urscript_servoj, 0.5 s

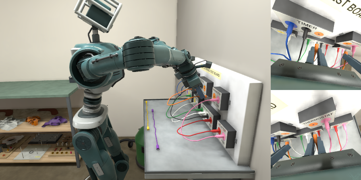R joints 111 49 -110 110 -103 57 -109, 534 -172 235, 50 17 -85, -1 -98 -21, 12. L joints 103 14 -101 95 -109 67 -89, 533 -38 232, 51 -17 -84, 0 -98 21, 11. Torso joints 469. Base. Camera 263 -964 507, -4 96 -29, 100 3 -4
servoj([1.9288, 0.8537, -1.9278, 1.9275, -1.7898, 1.0029, -1.9061]) # right
rq_move(228) # right
servoj([1.7940, 0.2478, -1.7630, 1.6582, -1.9022, 1.1638, -1.5553]) # left
rq_move(228) # left
set_torso([0.469])
set_base([0.000, 0.000, 0.0000])

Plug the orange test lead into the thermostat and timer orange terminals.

servoj([1.9001, 0.8137, -1.9152, 1.8158, -1.7591, 0.9770, -1.9894]) # right
rq_move(255) # right
servoj([1.7760, 0.2285, -1.7603, 1.5459, -1.8855, 1.1322, -1.6453]) # left
rq_move(254) # left
